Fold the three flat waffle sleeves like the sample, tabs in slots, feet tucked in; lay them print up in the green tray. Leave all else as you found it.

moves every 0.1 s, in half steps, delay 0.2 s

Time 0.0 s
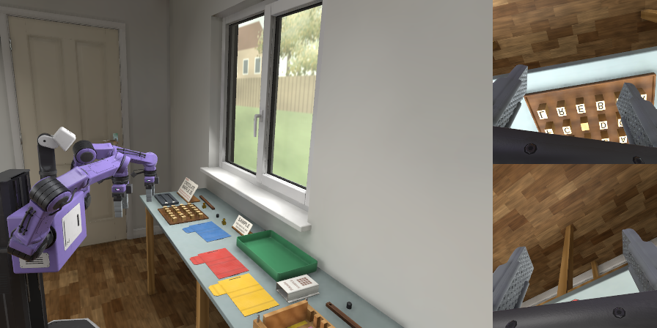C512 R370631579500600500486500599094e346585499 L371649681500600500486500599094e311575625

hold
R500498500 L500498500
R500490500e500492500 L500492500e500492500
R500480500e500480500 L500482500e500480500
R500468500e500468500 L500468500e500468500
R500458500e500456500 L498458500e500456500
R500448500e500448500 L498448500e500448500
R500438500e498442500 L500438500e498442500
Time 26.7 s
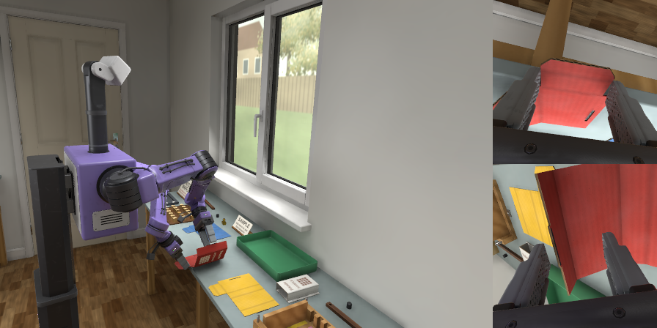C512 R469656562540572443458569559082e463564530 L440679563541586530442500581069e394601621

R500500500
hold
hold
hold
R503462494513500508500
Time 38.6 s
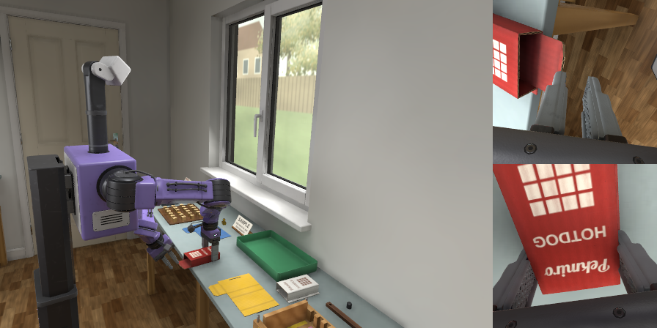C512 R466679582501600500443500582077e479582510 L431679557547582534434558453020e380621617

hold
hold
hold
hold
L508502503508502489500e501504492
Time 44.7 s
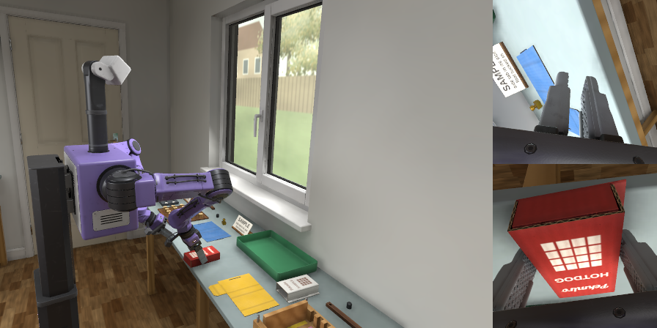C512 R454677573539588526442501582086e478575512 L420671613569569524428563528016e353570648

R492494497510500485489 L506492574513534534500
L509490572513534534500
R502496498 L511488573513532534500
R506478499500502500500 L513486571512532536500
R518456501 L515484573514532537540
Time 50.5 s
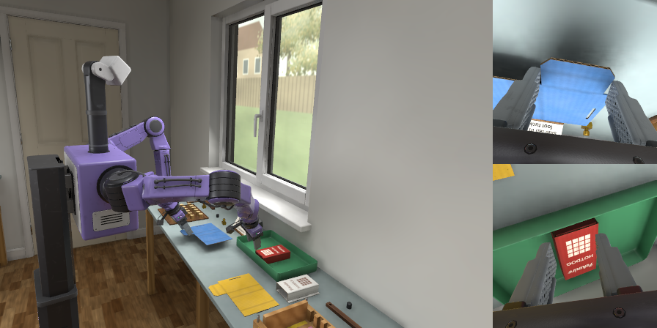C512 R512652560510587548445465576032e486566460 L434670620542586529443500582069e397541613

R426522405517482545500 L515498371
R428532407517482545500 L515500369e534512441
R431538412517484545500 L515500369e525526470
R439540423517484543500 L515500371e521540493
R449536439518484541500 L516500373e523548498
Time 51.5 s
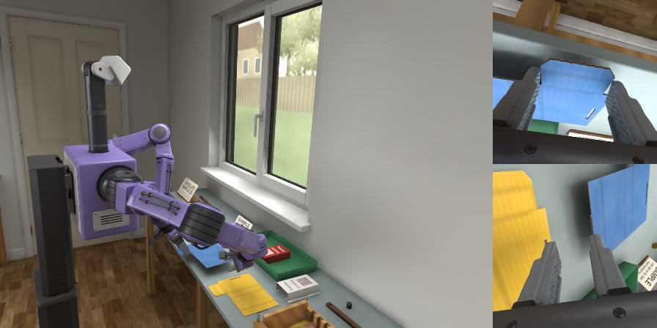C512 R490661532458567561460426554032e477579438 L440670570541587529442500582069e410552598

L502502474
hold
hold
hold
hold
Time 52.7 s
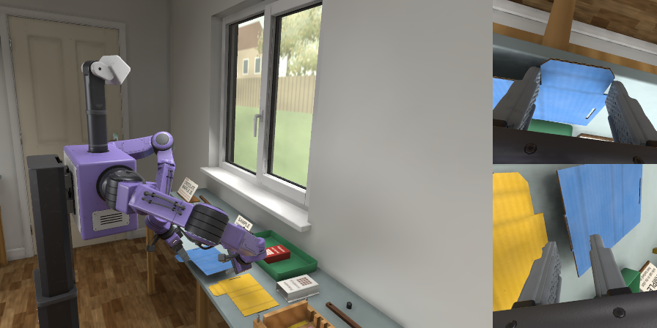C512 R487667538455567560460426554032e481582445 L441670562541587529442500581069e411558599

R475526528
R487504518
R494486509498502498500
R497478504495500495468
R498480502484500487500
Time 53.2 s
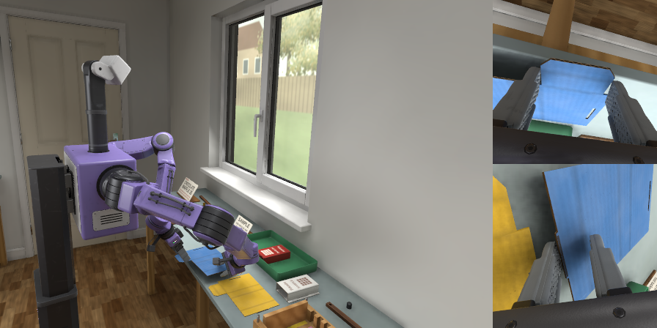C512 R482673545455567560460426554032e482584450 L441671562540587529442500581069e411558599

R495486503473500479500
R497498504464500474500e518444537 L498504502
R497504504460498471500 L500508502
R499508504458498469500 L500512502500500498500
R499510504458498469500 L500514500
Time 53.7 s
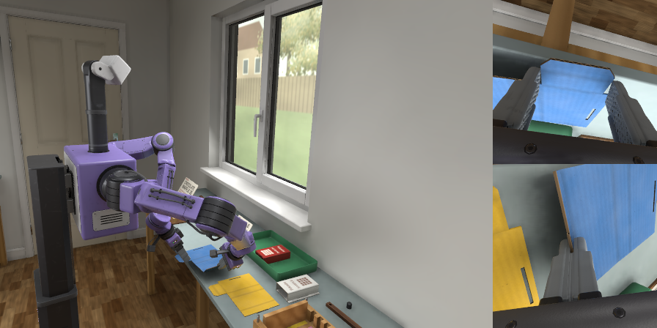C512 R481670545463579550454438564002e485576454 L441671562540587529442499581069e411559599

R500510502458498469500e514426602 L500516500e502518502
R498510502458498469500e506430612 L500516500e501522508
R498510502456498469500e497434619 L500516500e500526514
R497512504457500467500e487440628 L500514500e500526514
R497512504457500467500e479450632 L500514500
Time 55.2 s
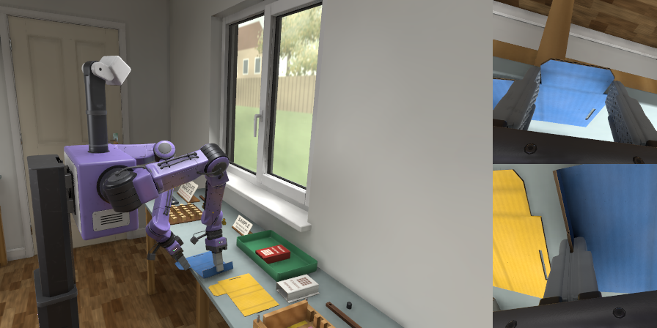C512 R480676548523592468446539574002e470556521 L441679562540587530441500581069e412568600

R449408567462500472500e421506572
R442438574469502479500e442534557
R444464572480502485500e465552541
R454486561e484554526
R461494550496500497500e496550514
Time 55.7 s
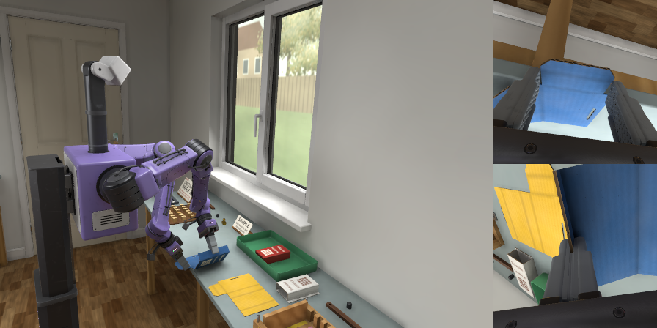C512 R472660558540574446456567560002e457557534 L440679563540587530441499581070e412568600

R471484540e503532505 L502498498
R477468531e511514496
R479460527e509504495
R482464525e502500498
hold
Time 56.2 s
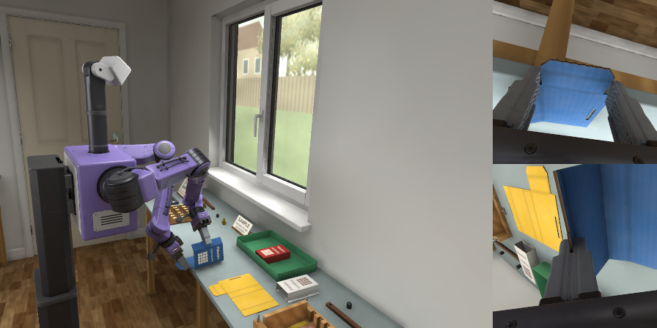C512 R465656567541572444458570558002e457563535 L441679562541587529441500581070e412567600

R497490504
R521506469
R542520440e544492465
R544520440
R529516460500500500540
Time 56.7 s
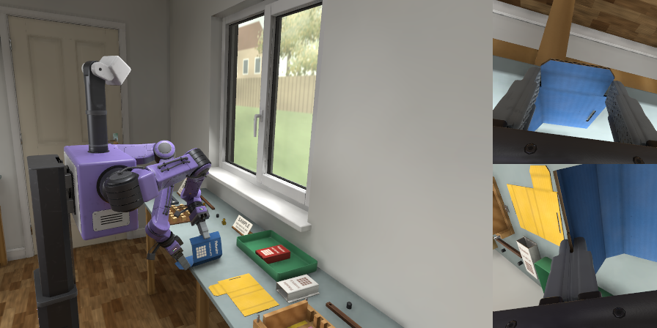C512 R465654568541572444457569558002e459562533 L441679562541587529441500581069e412568600

R511506484500500500540
R501502496500500500540
R498500500500500500540
R500500500500500500540
R502500500500500500540
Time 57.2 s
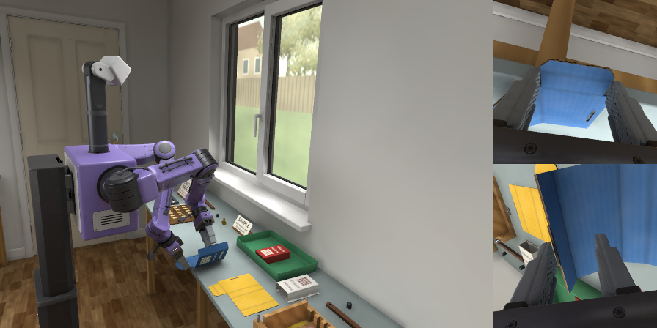C512 R470656561541572444457569558042e463562530 L441679562540587529442500581069e412568600

R500500500500500500532
hold
hold
hold
hold
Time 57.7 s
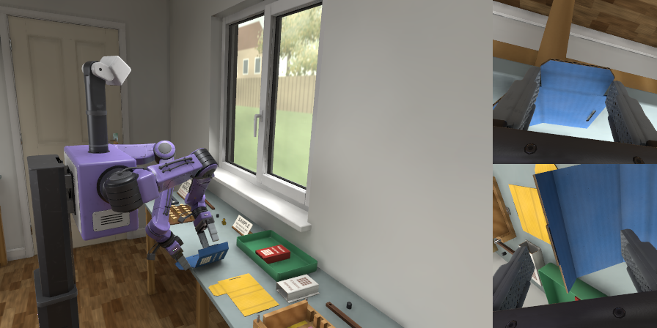C512 R470656561541572444457569558091e463562530 L441679562540587529442500581069e412568600

hold
R505462495511500510500
R510428485523500520500e555430422
R533416461536500528500e586416368
R552434429542500531500e601436326
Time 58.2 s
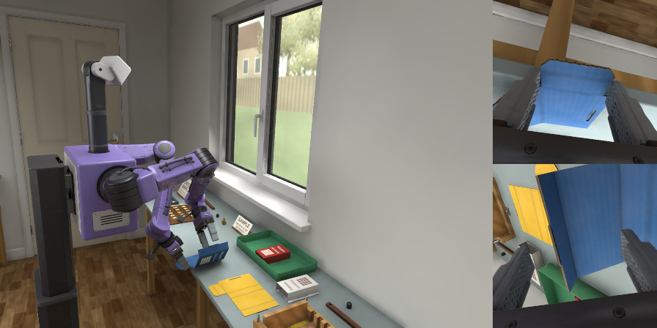C512 R470652561539576447455565561091e465558526 L441679563541587529442500581069e412568600

R568476408544500531500e601474300
R571514400544502531500e588514291
R560550415544502531500
R545576434542502531500
R527596460542500531500
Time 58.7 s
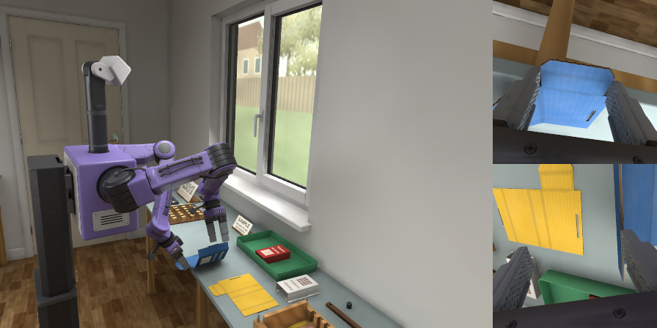C512 R482647545520594473444534576091e484553489 L441679562540587529442500581069e412567600

R509604483542500531500e516586401
R477584529534500526500e510570463
R448554571529500521500e505552517
R429522598526500516500e503532545
R422506605527500519500e501528545
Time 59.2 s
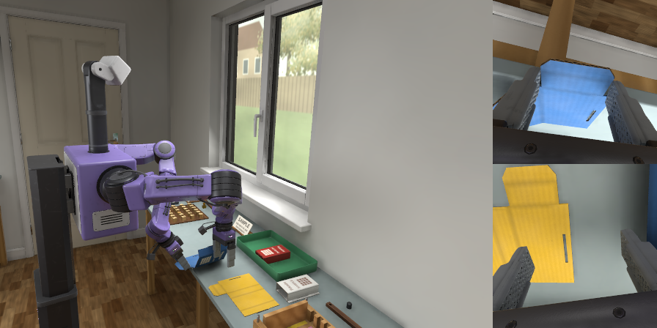C512 R482664544501600498441502580091e488567473 L441679562540587529442500581069e412567600

R423510603529500521500e502536541
R425522599527500521500e498540548
R433540590e493544566 Le500500502
R438550583e487546583
R441530580513500508500e488540563
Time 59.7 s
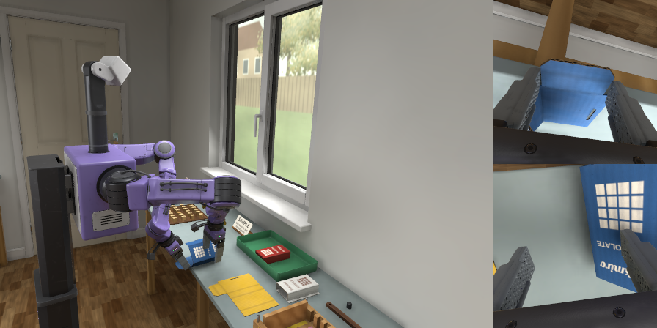C512 R468668564488598515442481579091e488574484 L441679562540587529441500581069e412568600

R443504576522500514500
R459488552522500516500
R482492523
R508516489496500497500
R523536469482500485500
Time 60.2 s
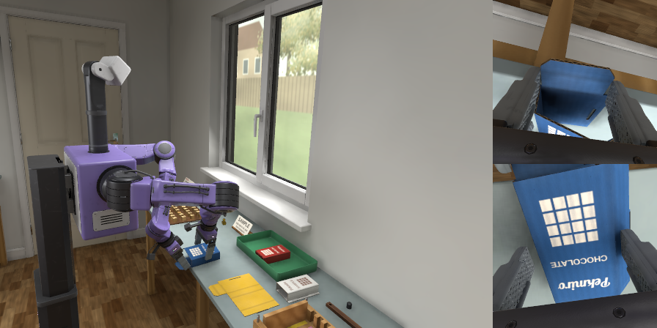C512 R458670577481595525443469576091e486579491 L441679562540587529442500581069e412568600

R523536469480500485500
hold
hold
R503502496498500498500
hold
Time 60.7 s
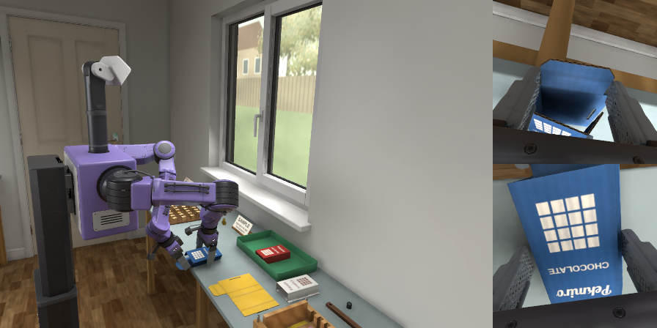C512 R461675573487598517442479579091e486579493 L441679562541587529442500582069e412568600

R500500500498500498485
R500500500
hold
hold
R500500502
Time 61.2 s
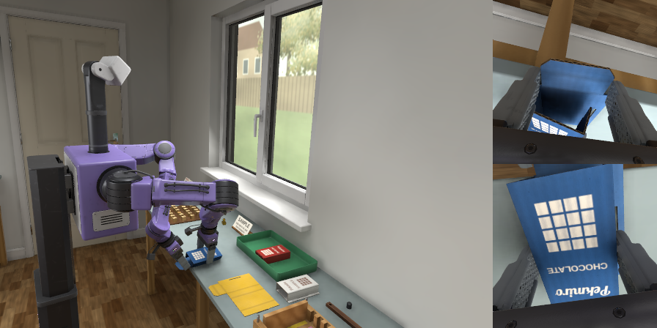C512 R461675573488598516442480579077e486578494 L441679562541587529442500581069e412568600

R492498511493500495500
R487498520484500487500e483496556
R484500522476500484500
R487504520477502482500
R490508513480502485500
R495512507485500490500
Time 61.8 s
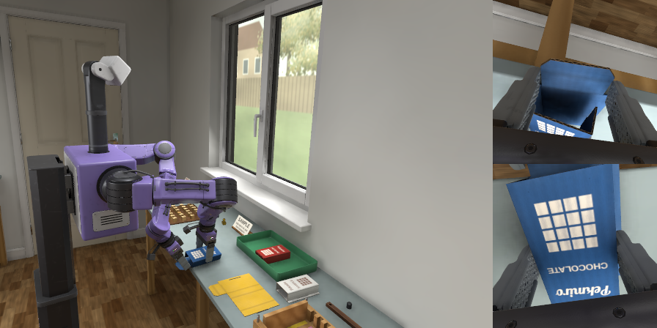C512 R460675575494599508441490580077e483577503 L441679562540587530441500581069e412568600

R497518504
R498522502496500497500
R500528500497500495500
R500530498495500495500
R500526498495500495500
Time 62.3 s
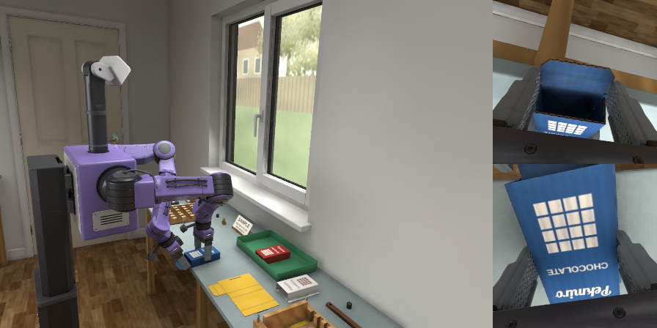C512 R459677576500600499440501580078e480578509 L441679562540587530441500581070e412568600

hold
L500500498498500500500
R500514498
R501508496
R501504496498500500508
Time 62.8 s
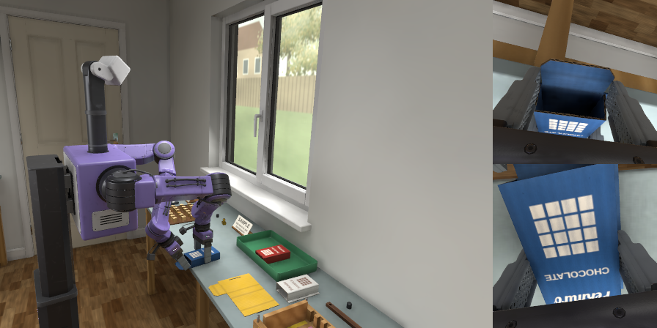C512 R459679576502600498440503580078e479578511 L441679562540587530441499581070e412568600

hold
R502500498
hold
hold
hold
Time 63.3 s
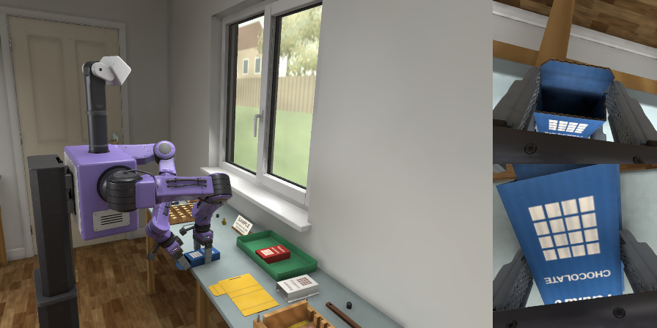C512 R459680576502600497440504580086e479578511 L441679562540587529441500581069e412568600

hold
L502500502500500500511
hold
L500500500
hold
R502500500 L498498500500498498500
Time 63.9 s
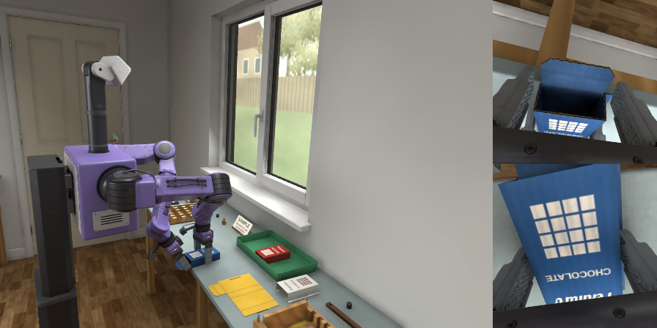C512 R459680576502600497440504580086e479578511 L441679562540587529441500581080e412568601

R515498510504502503500 L493490495499488492500
R529496521505502505500e507516485 L484480489497476483500
R540494529507502505500e504518490 L471476479494466475500e504516488
R542496529 L462476472491460468500e504542499
R531498521 L467484476478440462500e495562519
L478490484460420457460e483574540
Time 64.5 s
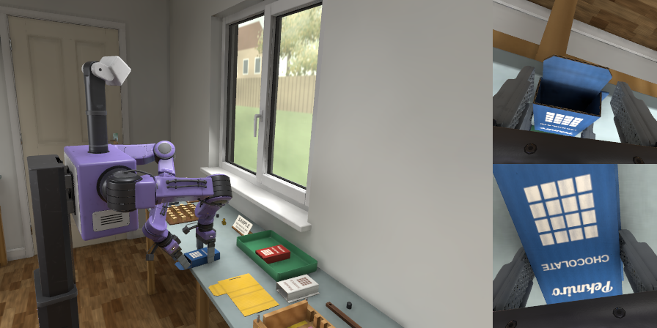C512 R463679579500600499441501581086e479580510 L438677560544584533432507573080e413570599

L492496497447404455460e476572549
R502500502500500500489 L498498500439398454460
L500502502439396454482
R500500500 L498504500441398454500
L491510494453418454500
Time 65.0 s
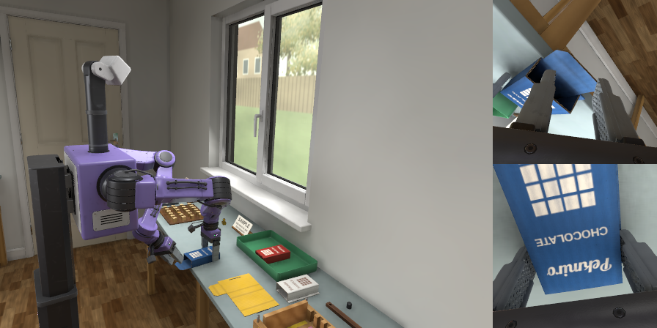C512 R466679581500600500441500581077e479581510 L435675558548580535412544519022e409583608

L485520490469438456500
L489528492482456459500
L502530498490466464500
L515522508494478473500
L522514516496488485500
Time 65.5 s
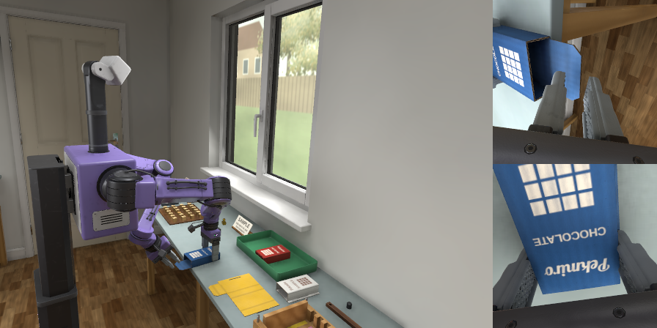C512 R466679581500600500441500581077e479581510 L433678557553575539434566464022e407594606

L523502518
L519496517
L515494510
hold
L504498503
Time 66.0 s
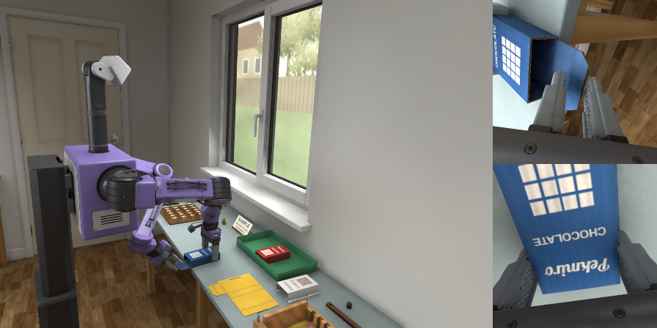C512 R466679581500600500441500581077e479581510 L437680560557571542443570458022e406594607

hold
L502498502500500500478
hold
hold
hold
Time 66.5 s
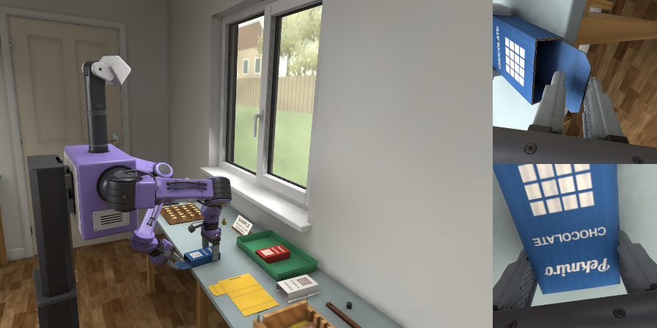C512 R467679581500600500441500581077e479581510 L437679560557571541442570458009e406594607

L500502502500498502500
L502502502492498511500
L502504502484498524500
L502504502476498535500
L501504504472498538500
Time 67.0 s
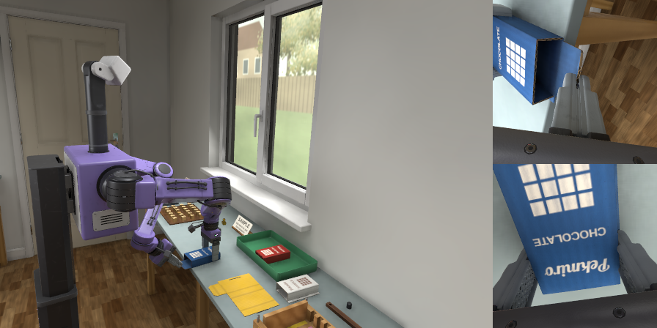C512 R466679581500600500441500581077e479581510 L437679560555573540441568457001e405594610

L503506505471498540500
L503506505469498540500
L503506505471498540500e456518544
L503506505471498540500
L503506505471498540500
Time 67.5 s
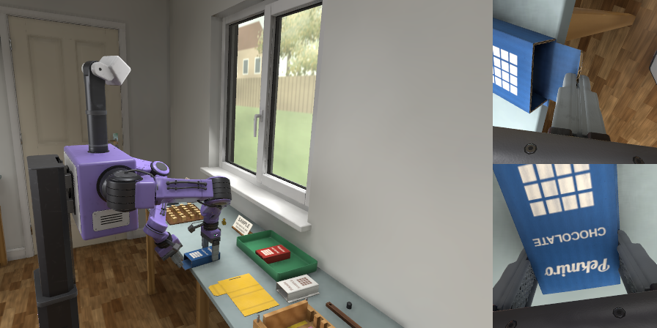C512 R466679581500600500441500581077e479581510 L438680560533591525426541446001e396596621

L503506505472498538500
L504504503479498527500
L502502502487498516519
hold
hold
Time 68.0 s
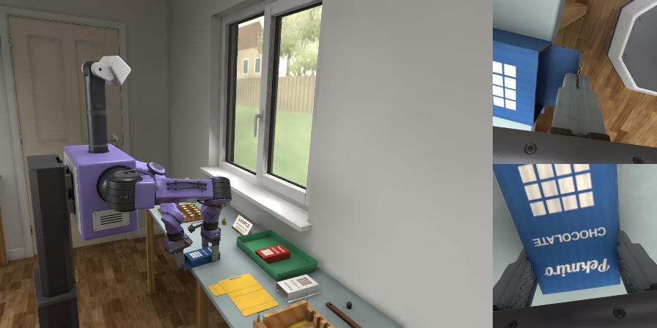C512 R466679581500600500441500581077e479581510 L438680561510599507420512442001e392599625

hold
L498498498502500498500
L491490492510500487500
L482480487520500475500
L477476482526500464500
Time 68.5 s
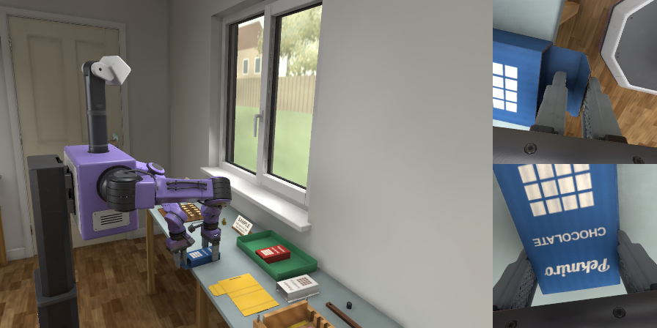C512 R466679581500600500441500581077e479581510 L438680561509599507420511441020e392599625

L475480480529500460500
L475490482529500460500
L477500482531500460500
L480508485531500458500
L486514488531500458500
